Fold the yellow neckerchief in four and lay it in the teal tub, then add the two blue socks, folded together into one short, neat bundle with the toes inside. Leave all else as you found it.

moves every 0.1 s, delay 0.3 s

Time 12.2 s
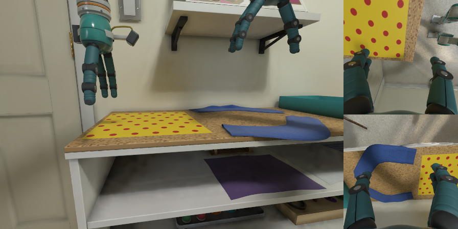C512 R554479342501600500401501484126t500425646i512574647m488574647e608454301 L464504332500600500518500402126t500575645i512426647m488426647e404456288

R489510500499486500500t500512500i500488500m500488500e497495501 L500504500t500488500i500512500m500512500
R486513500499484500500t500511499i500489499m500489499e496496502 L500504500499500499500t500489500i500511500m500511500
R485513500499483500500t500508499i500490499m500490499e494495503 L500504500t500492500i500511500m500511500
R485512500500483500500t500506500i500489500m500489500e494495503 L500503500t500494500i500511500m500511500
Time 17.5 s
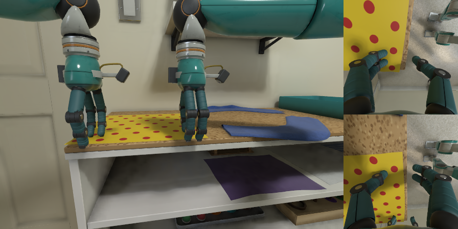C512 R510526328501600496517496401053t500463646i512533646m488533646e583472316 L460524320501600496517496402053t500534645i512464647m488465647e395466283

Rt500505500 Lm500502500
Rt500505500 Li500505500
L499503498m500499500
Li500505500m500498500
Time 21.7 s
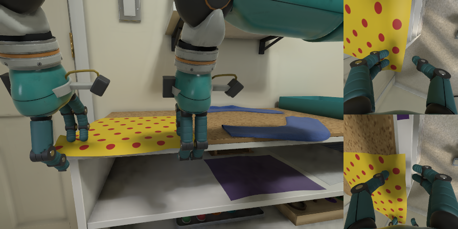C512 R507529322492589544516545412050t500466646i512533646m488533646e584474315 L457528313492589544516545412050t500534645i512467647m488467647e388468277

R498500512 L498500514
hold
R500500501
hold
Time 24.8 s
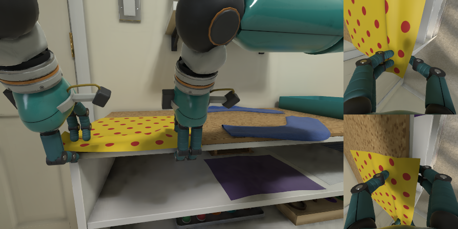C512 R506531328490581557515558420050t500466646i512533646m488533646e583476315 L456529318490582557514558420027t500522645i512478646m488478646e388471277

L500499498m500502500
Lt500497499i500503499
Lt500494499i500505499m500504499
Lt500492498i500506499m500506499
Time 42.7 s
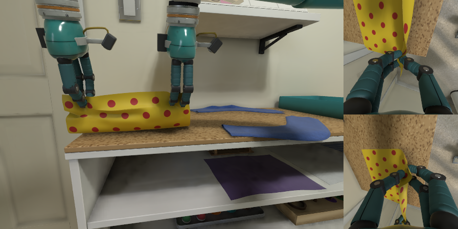C512 R503506343495596529517529406000t500500645i512521645m488508648e579460316 L453505335495596528517529406000t500505647i512495648m488494648e392456280

R500499500
hold
hold
hold
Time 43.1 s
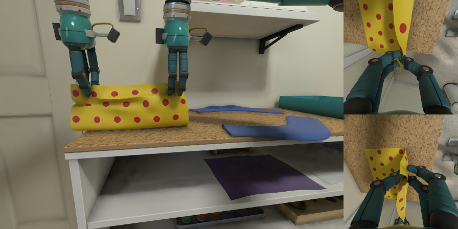C512 R502503348496598521518521404000t500500645i512521645m488508648e575459317 L452502340496598521517521404000t500505647i512495648m488494648e396456282

hold
hold
hold
hold
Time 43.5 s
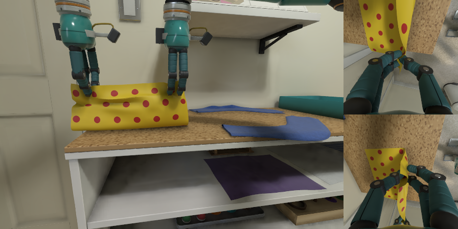C512 R502503348496598521518521404000t500500645i512521645m488508648e576459317 L452502340496598521517522404000t500505647i512495648m488494648e396456282

hold
hold
R497500517495500500500 L496500517494500499500e512498507
R494501533490500499500 L494501533490500498500
R494509536492500499500 L494508538493500499500
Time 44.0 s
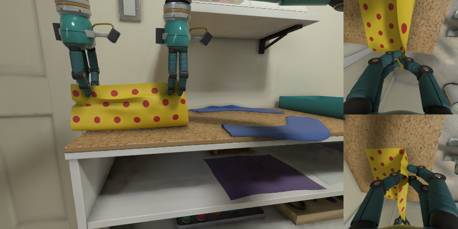C512 R502503348496598521518522404000t500500645i512521645m488508648e576459317 L452502340496598521517522404000t500505647i512495648m488494648e396456282

R495515532e480503502 L494516533
R495520528503500500500 L494521528503500501500
R495521526506500501500 L495522526506500501500
R496521523507500501500 L496520523507500501500
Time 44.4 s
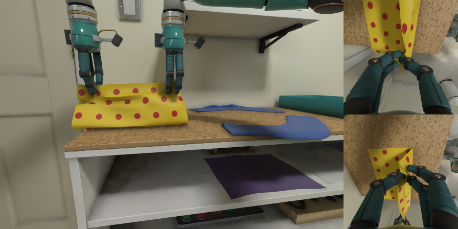C512 R500505360498599511518511402000t500500645i512521645m488508648e565460318 L450503353498599511517512402000t500505647i512495648m488494648e405457289

R498516518506500501500 L497516518506500501500
R499508510 L499508510
L499503503
R499500500501500500500 L500500500501500500500
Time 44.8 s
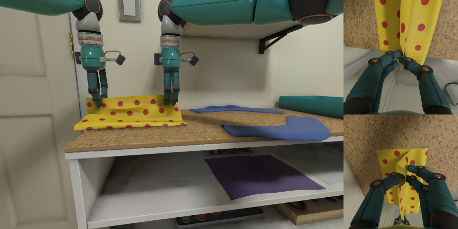C512 R497514371497598518518519403000t500500645i512521645m488508648e562465319 L448513363497598518517519403000t500505647i512495648m488494648e408462291

hold
hold
hold
hold
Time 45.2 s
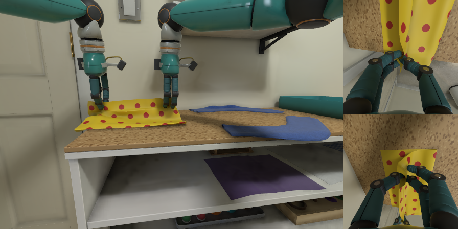C512 R497515373496598520518521404000t500500645i512521645m488508648e561465319 L448514365496598520517521404000t500505647i512495648m488494648e408463291

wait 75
R500503504501500500500 L499503505499500500500
R499507509 L498506509498500499500
R498510513499500500500 L498510512497500499500
R497511515497500500500 L497511515497500500500
R497511516495500500500 L497511516497500500500
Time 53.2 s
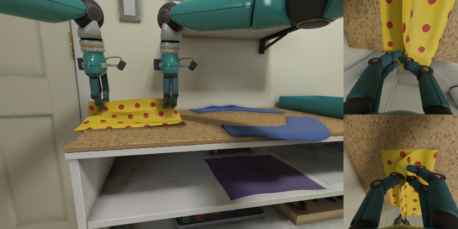C512 R497516374496598521518522404000t500500645i512521645m488508648e560466319 L447515366496598520517520404000t500505647i512495648m488494648e410463292

R497511516494500499500 L498511516497500499500
R497510514495500499500 L498510514497500499500
R498508511 L498507511498500500500
R499504506 L499503506
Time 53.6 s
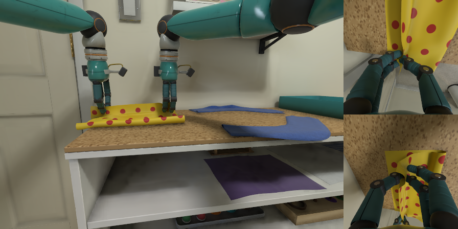C512 R496521380497599515518516403000t500500645i512521645m488508648e549468318 L446519372498599514518515403000t500505647i512495648m488494648e419466296

R500501502500500500500
hold
hold
hold
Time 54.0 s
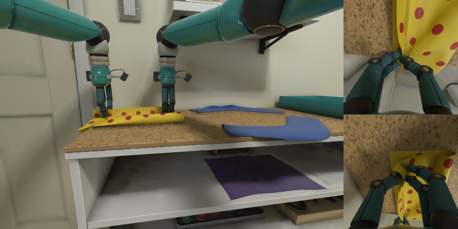C512 R495524384498599512518512402000t500500645i512521645m488508648e541468317 L445522376498599512518512402000t500505647i512495648m488494648e425467298

R500500500
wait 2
R500496496501500500500 L501497496501500500500
R501492492503500500500 L502493491503500501500
R503488487506501501500 L502489487504500501500
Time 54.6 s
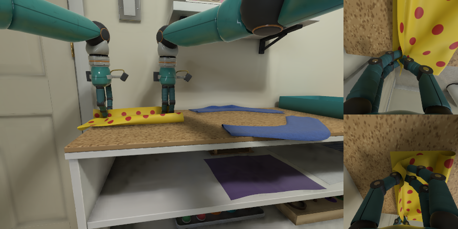C512 R495523384498599512518512402000t500500645i512521645m488508648e541468317 L445522376498599512518512402000t500505647i512495648m488494648e424467298

R503486484507501501500 L502486484504500500500e473490490
R504485482505500501500 L503485482502500500500e478488491
R503485480e523489500 L503484480
R504485479499500500500e516489500 L503485480
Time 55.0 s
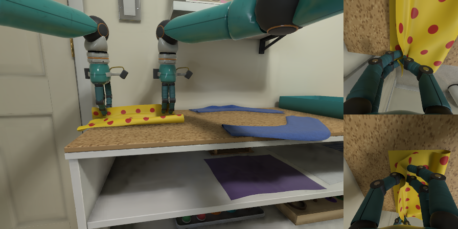C512 R496520380497598518517518403000t500500645i512521645m488508648e555467319 L446519372497599517518517403000t500505647i512495648m488494648e414465294

R503484480497500500500 L504483481498500499500
R503488482495500499500 L504487482497500499500
R502489487494500499500 L502489486
R500493493 L501495492498500500500
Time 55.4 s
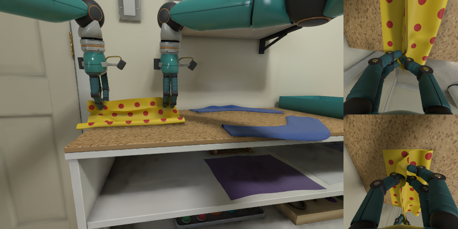C512 R497513371496598521517521404000t500500645i512521645m488508648e563463319 L447512364497598518517518403000t500505647i512495648m488494648e408460291

R500498497
hold
hold
hold
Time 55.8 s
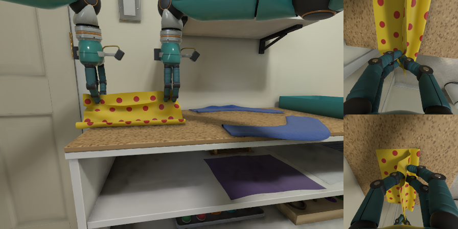C512 R498509367497599515517515403000t500500645i512521645m488508648e563462319 L448508359497599515518515403000t500505647i512495648m488494648e406459290

hold
hold
hold
R499504504 L499504503499500500500
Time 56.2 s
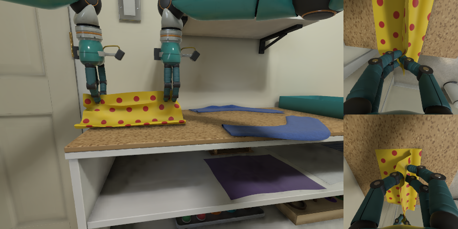C512 R498509366497599515517515403000t500500645i512521645m488508648e563462318 L448508359497599515518515403000t500505647i512495648m488494648e406459290

R499508508502500500500 L499508507498500500500
R498513511503500500500 L498513511497500499500
R498514512504500501500 L498514512497500499500
R498515514501500501500 L497515513497500500500
R498515515498500500500 L498515514497500500500
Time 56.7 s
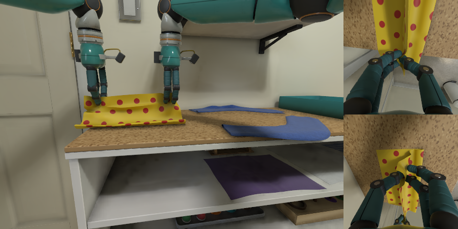C512 R498513369497599517517517403000t500500645i512521645m488508648e562463319 L448511361498599512518512402000t500505647i512495648m488494648e409461291

R497515515493500499500 L498515513497500499500
R497513514489500498500 L498514512498500499500
R497511511490499499500 L498512511498500500500
R498510509495500499500 L498510509498500500500
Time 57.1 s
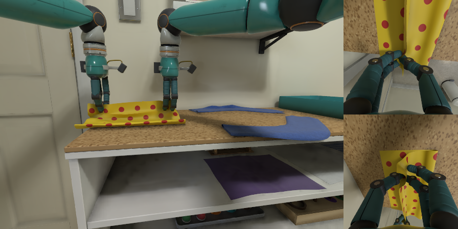C512 R497519375498599513517514402000t500500645i512521645m488508648e555467319 L447518367499600507518507402000t500505647i512495648m488494648e416464295

R500507507 L499506506
R500503503500500500500
hold
hold
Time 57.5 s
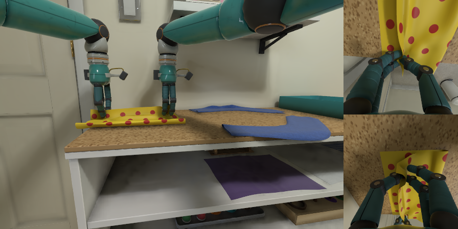C512 R496523379499600504518504402000t500500645i512521645m488508648e541468317 L446522371500600504518504402000t500505647i512495648m488494648e423467297

hold
hold
hold
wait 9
R500499503502500500500t500505497m500490496 L500499503501500500500t500490495i500508496m500508496
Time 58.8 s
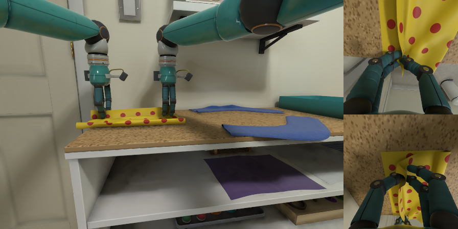C512 R496523379499600504518504402000t500500645i512521645m488508648e541468317 L446522371499600504518504402000t500505647i512495648m488494648e423467297

R499498506504500500500t500494500i500502501m500499498 L499499506503500501500t500503498i500496498m500496498
R499498508504500501500t500480501i500504501m500512499 L499498508504500501500t500520499i500482499m500482499
R498498508504500501500t500476501i500505501m500518499 L498498508505500501500t500528499i500477499m500481499
R498498508504500501500t500476501m500519500 L499498508505500501500t500526500i500479500m500478500
R498498507505500501500t500487500i500502500m500511500 L498498507504500501500i500484500m500485500
R499499507505500500500 L499498507504500500500t500506500i500491500
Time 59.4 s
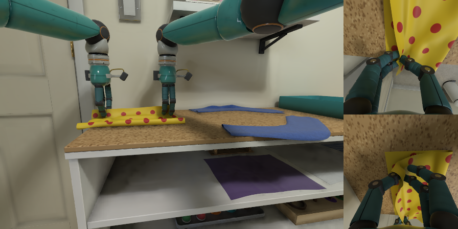C512 R496523382498600509518509402010t500490645i512523646m488512647e541468317 L446521373498600508518509402010t500514646i512487647m488486647e423467297

R500499508504500500500t500499500 L499498508504500500500
R499498508506500501500 L499499508504500501500
R499497507508500501500 L499498507504500501500
R501492505511500502500 L500492505504500501500
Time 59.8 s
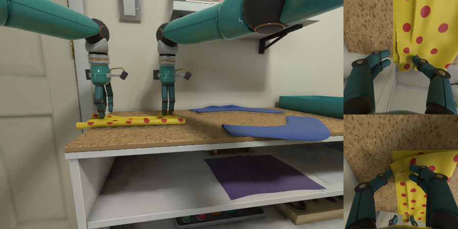C512 R495522385498599515518515403036t500473646i512526646m488526647e541467317 L445520377498599515518515403049t500534645i512468647m488468647e423466297

R500486502514500502500e534492504 L499485503504500501500
R500483500513501502500 L500482501504500500500
R499484499511500502500 L500484501503500500500
R500490500507500502500 L499491501
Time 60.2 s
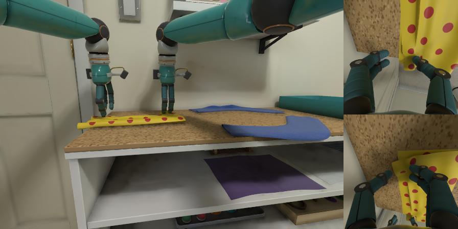C512 R495519388495596529517529406036t500473646i512526646m488526647e552466318 L445518380496598521518521404050t500534646i512467647m488468647e422465297

R501496501502500501500
R500500500 L500500500
hold
hold
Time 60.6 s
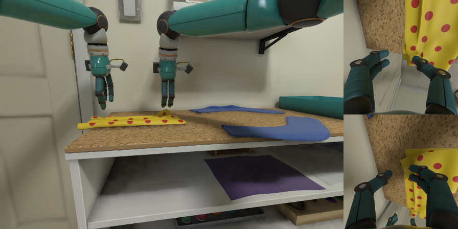C512 R494514388493591542516542411036t500473646i512526646m488526647e559465319 L445513380496597524517524405050t500534646i512467647m488468647e421463296

R501503508501500500500 L499498495500505501500
R501506515 L497496489500510502500
R500509516496500499500 L494495485500513503500e476493490
R500510513492500499500 L493495482499515503500
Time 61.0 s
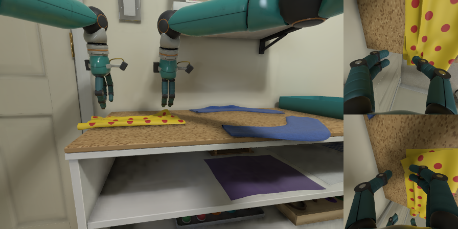C512 R494514389492591541516542411036t500473646i512526646m488526647e558465319 L445513380496597524517524404050t500534646i512467647m488468647e419463296

R500512509494500499500 L493495482499517501500
R501514506 L493497484498517499500
R501513503 L492499486498516497500
R501510502 L492500486499516495500
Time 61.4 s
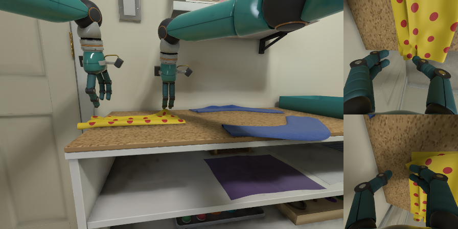C512 R495518395494593535516536408036t500473646i512526646m488526647e547467318 L442510373497597525496524403050t500534646i512467647m488468647e409460291

R500505501 L491501486500516495500
R500501500 L491501487500516495500
R500494499502500500500 L491501487500516494500
R501488498503500501500 L491501487500516494500
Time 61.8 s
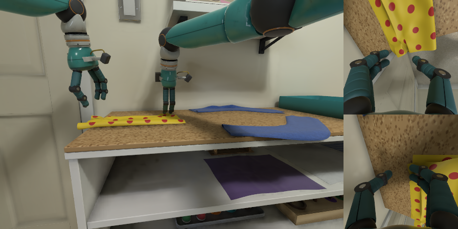C512 R495523396494594534517535408036t500473646i512526646m488526647e546469318 L439510367507597523473524407050t500534646i512467647m488468647e400462286

R502482493505500501500 L491501486501516495500
R505480486506500501500 L492501487502516495500
R508482477e537487501 L492501487502516494500e485502485
R511485470499501500500 L492501486502516494500
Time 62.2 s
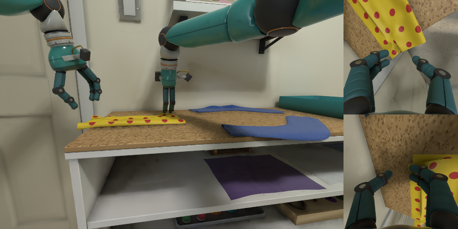C512 R495519395493592537516538409036t500473646i512526646m488526647e552467318 L436510361520596521454528416050t500534646i512467647m488468647e392464280

R512487467494503500500 L491501486503515494500
R513490468490505501500 L491502487504515494500
R514492472487509502500 L491502487504515494500
R515495476487513503500 L491502487504515494500
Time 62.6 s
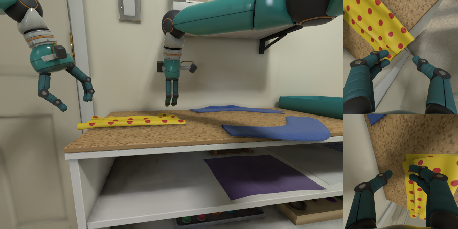C512 R499512385493591541515541410036t500473646i512526646m488526647e566463318 L432511355532593518438535430050t500534646i512467647m488468647e385466274

R515497478490516503500 L491501487505515493500
R516498479493517503500 L492501487506515493500
R516498479495517503500 L492501486506514494500
R516498479496517503500 L491501486506514494500
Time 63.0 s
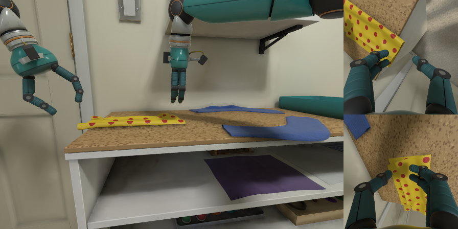C512 R505510373495596526499526403036t500473646i512526646m488526647e572461317 L429511349544588516427545448050t500534646i512467647m488468647e380469268

R516498479496517503500e519496495 L491502487507514493500
R515498479496517503500e519495494 L491502488507513493500
R515498479496517503500 L493502489506511494500
R515498479495517503500 L495501491505508496500
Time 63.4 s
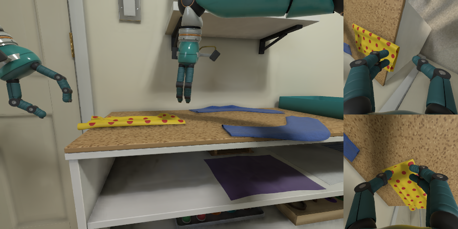C512 R513509364497598521474519405036t500473646i512526646m488526647e581461316 L426512343555582513423556469050t500534646i512467647m488467647e376472262

R516499479495517502500 L497501495503505498500
R516498479496517502500
R516498479496517501500
R516498479496517501500
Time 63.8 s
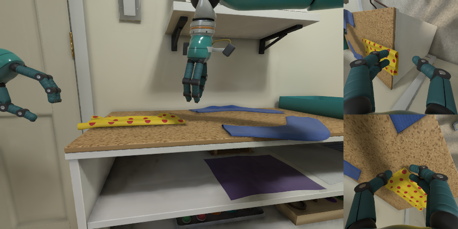C512 R519508355497599516450512414036t500473646i512526646m488526647e589460313 L423512339563577512425564486050t500534646i512467647m488467647e373474258

R515498479496517502500
R515498479496518501500
R516499479496518501500
R516499479496517501500
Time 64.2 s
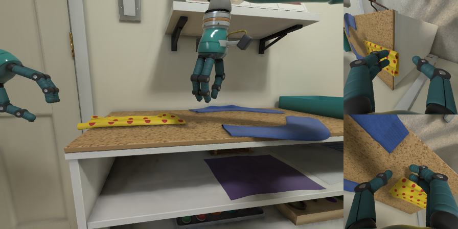C512 R526507346498599511429507430036t500473646i512526646m488526647e597459309 L423512339563577511425564487050t500534646i512467647m488467647e373474258

R515498479496517501500e516492488
R515498479496517500500e515491488
R515498480496517500500e515494488
R515498480496517500500e513497489
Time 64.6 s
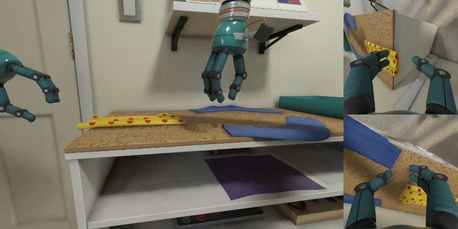C512 R533506336499600506413502450036t500473646i512526646m488526647e604457304 L423512339563577511425564487050t500534646i512467647m488467647e373474258

R513498482497515500500
R511499486498511499500
R506499493498506500500
R502500498499502500500
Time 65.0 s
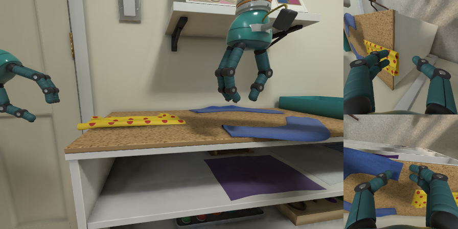C512 R540506328500600502403500474036t500473646i512526646m488526647e611455299 L423512339563577511425564487050t500534646i512467647m488467647e373474258

hold
hold
hold
B506495501
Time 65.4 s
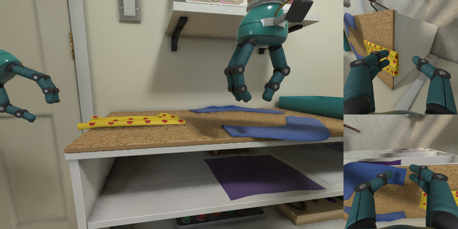C512 R542505325500600500402500482036t500473646i512526646m488526647e612455298 L423512339563577511425564487050t500534646i512467647m488467647e373474258

B516487501
B526479502
B533473503
B535471503
B533473503
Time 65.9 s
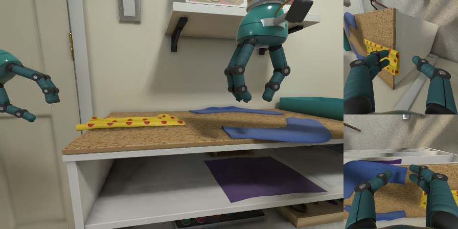C512 R542505325500600500402500482036t500473646i512526646m488526647e613455301 L423512339563577512425564487050t500534646i512467647m488467647e375474261

B527478502
B518486502
hold
hold
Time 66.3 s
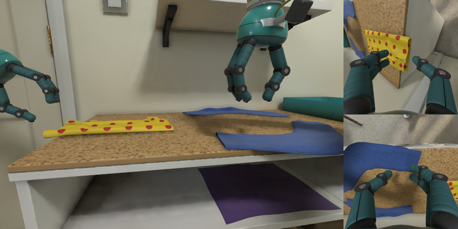C512 R542506325500600500402500482036t500473646i512526646m488526647e613455299 L423512339563577511424564487050t500534646i512467647m488467647e374474259

hold
hold
hold
hold
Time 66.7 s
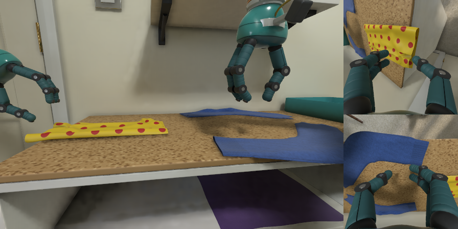C512 R542505325500600500402500482036t500473646i512526646m488526647e612455298 L423512339563577511425564487050t500534646i512467647m488467647e374474258

hold
L502509500500501498500t500505500i500495500m500495500
L504520501501501495500
L505526501501501495500m500495500
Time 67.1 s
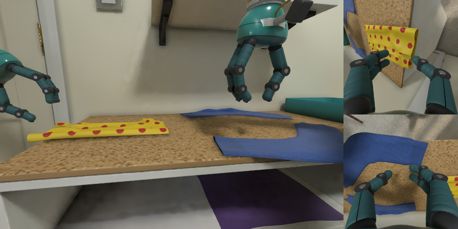C512 R542505325500600500402500482036t500473646i512526646m488526647e612455298 L423512339563577511425564487050t500534646i512467647m488467647e373474258

L504527501
L506524501500500499500
L508520501500500499500
L513511502
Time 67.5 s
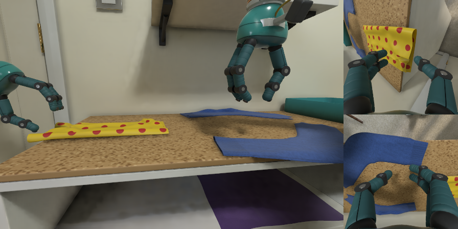C512 R542505325500600500402500482036t500473646i512526646m488526647e612455298 L425520339567573511428568488059t500538646i512463647m488463647e374480258

L518504502
L518500503
L515499503e503497505
L509499501
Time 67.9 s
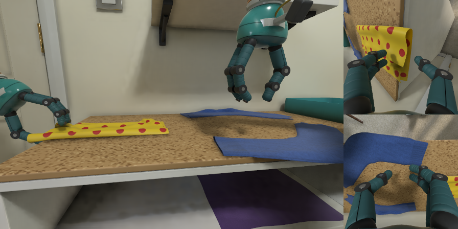C512 R542505325500600500402500482036t500473646i512526646m488526647e612455298 L429527340568572511429569488060t500539645i512462647m488462647e375483260

hold
hold
hold
hold
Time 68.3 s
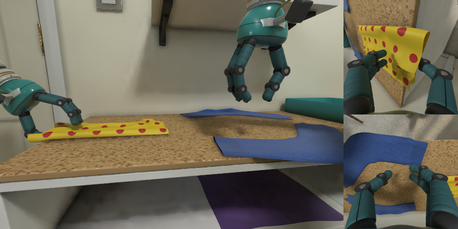C512 R542505325500600500402500482036t500473646i512526646m488526647e612455298 L435527341568572511429569488060t500539645i512462647m488462647e376483261

hold
L498495500t500496500i500504500m500504500
L497490500t500495500i500505500m500505500
L497488500t500495500i500505500m500505500
L497488499t500495500i500505500m500505500
L498489500t500495500i500505500m500505500
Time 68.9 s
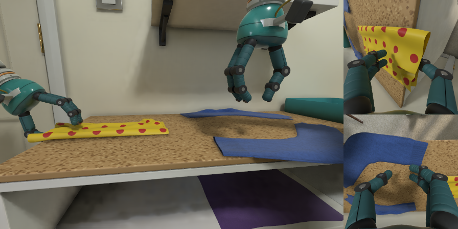C512 R542505325500600500402500482036t500473646i512526646m488526647e612455298 L434526340568572511429569488057t500537646i512464647m488463647e376482261

L499491500t500495500i500505500m500505500
L501494500t500495500i500505500m500505500
L502496500t500495500i500505500m500505500
L502499501t500495500i500505500m500505500
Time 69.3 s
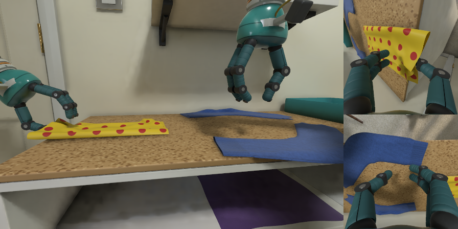C512 R542505325500600500402500482036t500473646i512526646m488526647e612455298 L433521340568572511429569488045t500531646i512469647m488469647e376480261

Lt500495500i500505500m500505500
L501501500t500495500i500505500m500505500
L501501500t500495500i500505500m500505500
L500502500t500495500i500505500m500505500
